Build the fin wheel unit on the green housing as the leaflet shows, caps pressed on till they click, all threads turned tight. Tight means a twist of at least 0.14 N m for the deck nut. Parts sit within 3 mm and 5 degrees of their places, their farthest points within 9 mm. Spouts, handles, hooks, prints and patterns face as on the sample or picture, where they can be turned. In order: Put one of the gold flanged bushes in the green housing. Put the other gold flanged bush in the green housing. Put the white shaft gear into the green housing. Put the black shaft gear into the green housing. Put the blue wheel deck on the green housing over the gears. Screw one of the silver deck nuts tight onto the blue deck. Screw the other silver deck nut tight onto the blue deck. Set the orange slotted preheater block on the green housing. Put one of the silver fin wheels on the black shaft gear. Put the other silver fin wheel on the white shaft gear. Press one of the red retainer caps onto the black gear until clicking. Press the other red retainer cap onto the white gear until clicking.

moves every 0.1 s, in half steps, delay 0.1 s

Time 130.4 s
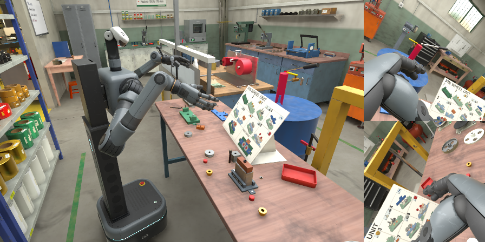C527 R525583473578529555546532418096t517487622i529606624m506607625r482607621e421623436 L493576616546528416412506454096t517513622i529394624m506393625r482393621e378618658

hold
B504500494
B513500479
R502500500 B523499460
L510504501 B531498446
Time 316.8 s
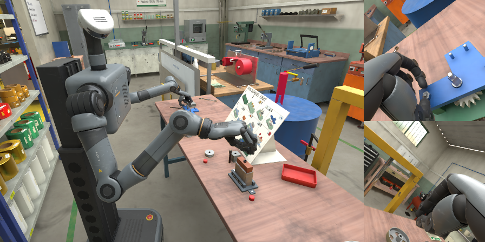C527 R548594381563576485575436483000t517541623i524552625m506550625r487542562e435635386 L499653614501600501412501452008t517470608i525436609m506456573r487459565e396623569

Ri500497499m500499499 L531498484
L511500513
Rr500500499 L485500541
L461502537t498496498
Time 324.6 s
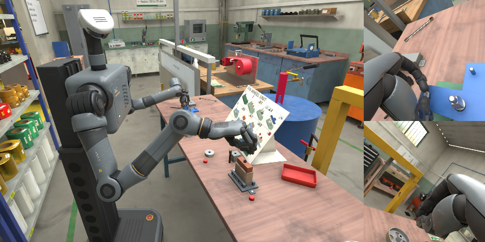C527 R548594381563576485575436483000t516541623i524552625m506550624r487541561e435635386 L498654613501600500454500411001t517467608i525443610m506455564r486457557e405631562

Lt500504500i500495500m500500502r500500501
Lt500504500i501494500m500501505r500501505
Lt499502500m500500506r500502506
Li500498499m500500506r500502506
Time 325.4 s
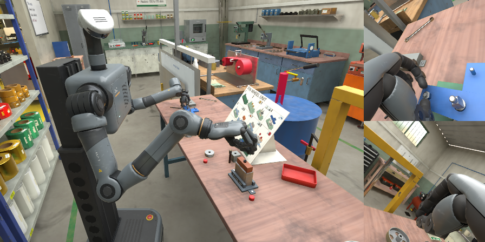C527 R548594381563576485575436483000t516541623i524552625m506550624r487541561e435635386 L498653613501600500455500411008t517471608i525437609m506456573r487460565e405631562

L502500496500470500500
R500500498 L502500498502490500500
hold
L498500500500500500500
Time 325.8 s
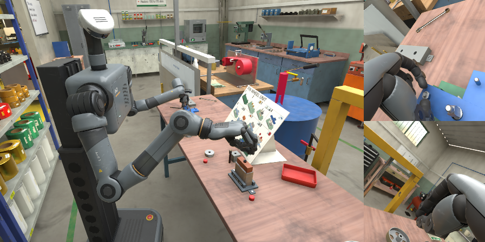C527 R548595381563577485575436483000t516541623i524552625m506550624r487541561e435635386 L498654613501600501474501404008t517471608i525437609m506456575r487460566e410633559

L500500500t500498499i500503500
L502504500t500495499i499505500
L500506500
L500504500t500497500i499505500
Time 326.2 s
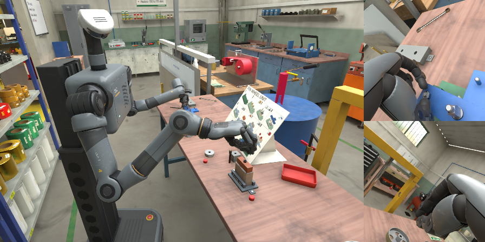C527 R548594381563576485575436483000t516541623i524552625m506550624r487541561e435635386 L498654613501600501474501404005t517469607i525439609m506456575r487460566e410633559

Lt500503500i499505500
Lt500503500i500501500
Lt501493497i499507495m500500499r500500499
Lt502484492i499514489m500500497r500500497
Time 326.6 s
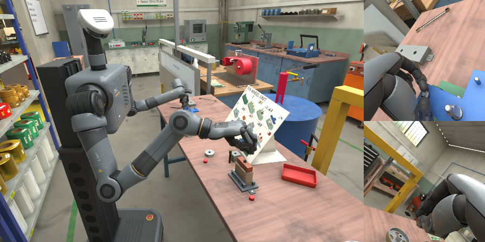C527 R548594381563576485575436483000t516541623i524552625m506550624r487541561e435635386 L498654613501600501474501404002t517469607i525443610m506456575r487460566e410633559

Lt503482491i499516489
L498498500i499517488m500500497r500500497
L498496500500502500500t504482490i499518487m500500497r500500497
L498496500500510500500t504481489i499519486m500500497r500500497
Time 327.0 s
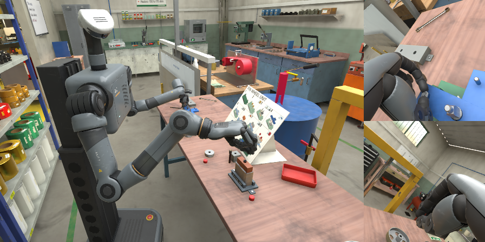C527 R548594381563576485575436483000t516541623i524552625m506550624r487541561e435635386 L498654613501600501473501404000t517466607i525443609m506456572r487460563e410633559

L500496500500520500500t504480489m500500497r500500497
L500496500500524500500t503478488i498522484m500500497r500500497
L500496500500526500500t503478488m500500497e477488514
L500498500500526500500
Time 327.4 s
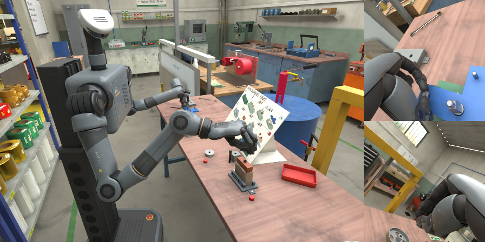C527 R548594381563576485575436483000t516541623i524552625m506550624r487541561e435635386 L498654613500600500462501407000t518466607i525443609m506456568r487460559e407632560

L500498500500526500500m500500497r500499499
L502498500500528500500
L502500500500528500500
L500500500500526498500t503477486i498522482m500499499r500499499
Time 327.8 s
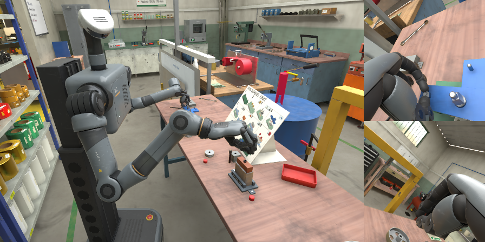C527 R548594381563576485575436483000t516541623i524552625m506550624r487541561e435635386 L498654614500600501445501416001t518467608i525443610m506456564r487459558e403630563

L500500500500526498500
L502500500500528500500
L502500498500526500500
L502500498500526500500
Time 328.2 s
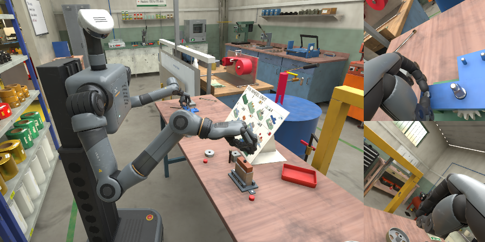C527 R548594381563576485575436483000t516541623i524552625m506550624r487541561e435635386 L499654614501600501430501428001t518467608i525443610m506455563r487458557e399628565

L502500498500526500500
L500500498500526500500
L500500498500526500500
L500500500500516500500
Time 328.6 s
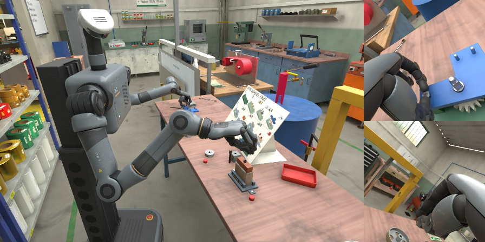C527 R548594381563576485575436483000t516541623i524552625m506550624r487541561e435635386 L499654614501600501418501443001t518467608i525443610m506455563r487458557e397625568

hold
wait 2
Lt501482490i498518487r500499500
L500498498t500493497i499507496r500499500
R500500500 Lt500501500i500499500r500501500
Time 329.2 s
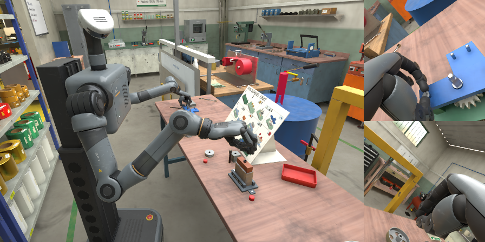C527 R548594381563576485575436483000t516541623i524552625m506550624r487541561e435635386 L499654614501600501414501449001t518467608i525443610m506455563r486457557e396624569

L498498500t500502500r500501500
R500500500 Lt500503500i500497500
Lt500503500i500497500
Lt500505500i500494500m500500502r500500502
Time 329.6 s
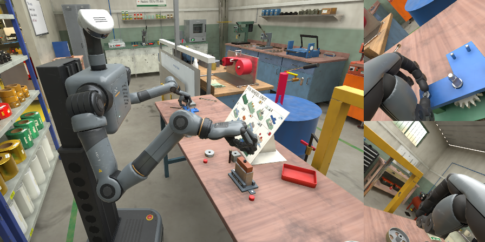C527 R548594381563576485575436483000t516541623i524552625m506550624r487541561e435635386 L499653614501600501414501449004t518469608i525441610m506455563r487458557e396624569

Lt500502499i501495499m500501506r500501505
Li500497499m500502507r500501505
Lt499499500i500500499m500501507r500501506
L502500498t499501500i500498500m500500506r500501505
